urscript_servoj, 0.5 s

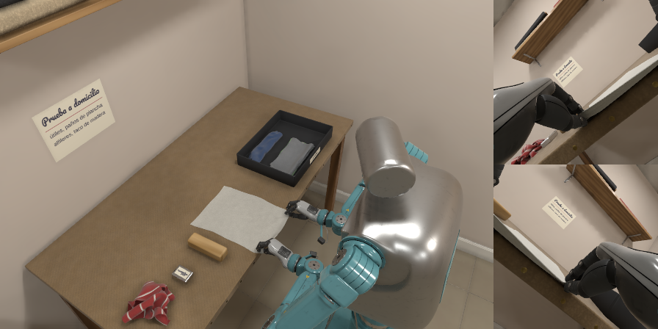R joints 33 34 -88 116 -62 -84 96, 440 -99 819, 77 0 -64, 64 0 77, 0, tips 15 37 125, 22 50 126, 4 49 126. L joints 39 36 -94 117 -59 -88 100, 440 110 820, 76 0 -65, -65 0 -76, 0, tips 16 -39 126, 22 -52 126, 4 -51 126. Torso joints 265. Base. Camera -10 786 2006, 43 -59 -68, -84 -55 -6
servoj([0.5785, 0.5945, -1.5274, 2.0262, -1.0861, -1.4747, 1.6748]) # right
rq_move(255) # right
set_thumb([0.015, 0.037, 0.125]) # right
set_index([0.022, 0.050, 0.126]) # right
set_middle([0.004, 0.049, 0.126]) # right
servoj([0.6800, 0.6318, -1.6412, 2.0482, -1.0368, -1.5415, 1.7370]) # left
rq_move(255) # left
set_thumb([0.016, -0.039, 0.126]) # left
set_index([0.022, -0.052, 0.126]) # left
set_middle([0.004, -0.051, 0.126]) # left
set_torso([0.265])
set_base([0.000, 0.000, 0.0000])

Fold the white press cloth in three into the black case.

servoj([0.6354, 0.6105, -1.4723, 2.1263, -0.9937, -1.4737, 1.5730]) # right
set_thumb([0.016, 0.054, 0.120]) # right
set_index([0.020, 0.040, 0.122]) # right
set_middle([0.005, 0.043, 0.123]) # right
servoj([0.7534, 0.6511, -1.5997, 2.1474, -0.9419, -1.5462, 1.6479]) # left
set_thumb([0.017, -0.057, 0.119]) # left
set_index([0.020, -0.040, 0.121]) # left
set_middle([0.005, -0.045, 0.123]) # left
